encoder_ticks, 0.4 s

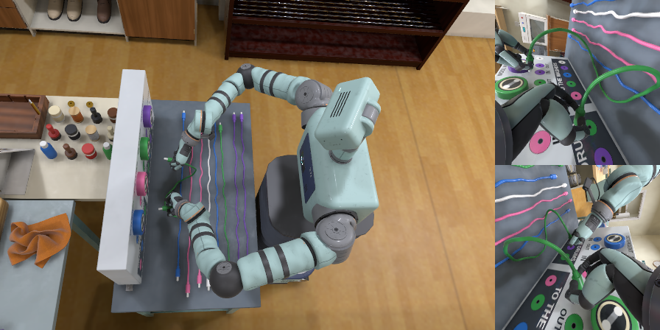R joints 45 49 -44 112 65 -63 -11, 514 -117 180, 57 -11 -81, 18 98 -1, 4, tips 15 27 90, 15 49 91, 6 38 52. L joints 85 39 -106 96 25 -32 46, 531 31 103, 57 11 -81, -18 98 1, 6, tips 14 -25 91, 15 -49 92, 5 -38 53. Torso joints 310. Base. Camera 414 456 1382, -13 -42 -90, -99 4 12
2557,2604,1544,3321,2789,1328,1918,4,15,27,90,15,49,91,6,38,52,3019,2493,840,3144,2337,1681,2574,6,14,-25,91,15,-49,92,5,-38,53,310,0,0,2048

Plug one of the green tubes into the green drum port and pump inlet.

2635,2555,1507,3101,2994,1438,1585,0,17,38,86,17,38,85,6,38,52,2974,2409,798,2895,2234,1985,2449,0,16,-37,85,17,-38,85,5,-38,53,310,0,0,2048
